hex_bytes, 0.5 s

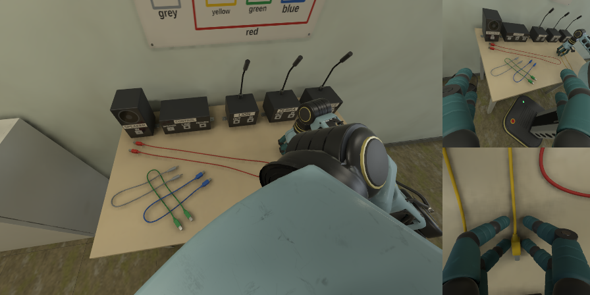R 278 563 360, 0 100 0, -100 0 5, 16, tips 19 -16 131, 19 16 132, -19 15 132, -19 -15 132. L -403 218 -86, 36 49 79, 93 -30 -23, 112, tips 19 66 131, 19 -66 131, -19 -66 131, -19 66 131. Base. Head -45 56. Camera 579, 0 83 56, 100 0 0

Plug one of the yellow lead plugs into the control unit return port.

7FE8007947F4801801CA78007ED8018008008008008028028007FF801800800800800800800000800800800800800800800800800800800800800800800800800
